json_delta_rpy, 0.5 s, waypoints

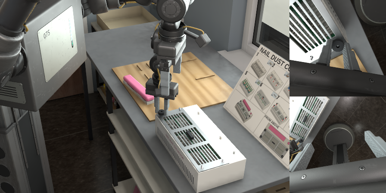R 517 -99 435, 0 0 -100, 0 -100 0, 110. L 407 200 113, 0 0 -100, -100 8 0, 24. Base. Camera 752 -1014 988, -27 80 -54, 95 31 -1

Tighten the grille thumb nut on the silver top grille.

{"right": {"position": {"x": 0.8, "y": 0.3, "z": -0.2}}, "left": {"position": {"x": 1.1, "y": -0.8, "z": -1.3}, "rotation": {"roll": 0.0, "pitch": 0.0, "yaw": -61.6}, "grip": 0.12}, "base": {"forward": 0.1, "left": 0.0, "turn_left": 0.0}}
